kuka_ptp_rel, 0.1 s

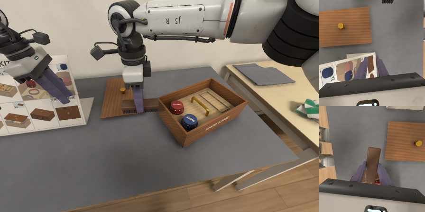R joints 111 -4 -103 68 -66 84 -26, 469 70 154, 0 0 -100, 100 8 1, 43. L joints 110 61 -103 85 -73 90 -52, 500 356 159, 4 -17 -98, -97 -24 0, 30. Torso joints 303. Base. Head 0 46. Camera 150 0 473, 69 0 -72, 0 -100 0

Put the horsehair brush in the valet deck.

R: PTP_REL {A1 0.49, A2 3.31, A3 -0.81, A4 1.41, A5 0.30, A6 0.12, A7 2.59}
R: GRIP(33.2)
